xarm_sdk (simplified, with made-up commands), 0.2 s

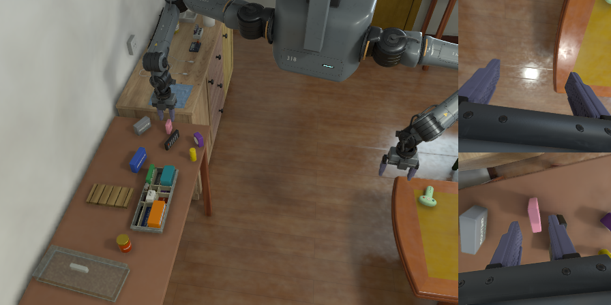R 226 -563 759, 0 0 -100, -20 98 0, 39. L 187 399 746, 0 0 -100, -14 99 0, 94. Base. Camera 1331 202 1974, -62 -26 -74, -37 93 -2
right.set_servo_cartesian([226.1, -563.3, 759.0, -179.9, 0.1, -168.4])
right.set_gripper_position(355)
left.set_servo_cartesian([187.0, 398.5, 745.5, -179.9, 0.0, -171.8])
left.set_gripper_position(850)
base.move(0.0, 0.0, 0.0)

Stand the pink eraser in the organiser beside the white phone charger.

right.set_servo_cartesian([226.0, -562.8, 756.9, -179.8, 0.0, -168.4])
left.set_servo_cartesian([187.1, 398.5, 745.6, -179.9, 0.0, -171.8])
base.move(0.0, -0.1, 0.0)
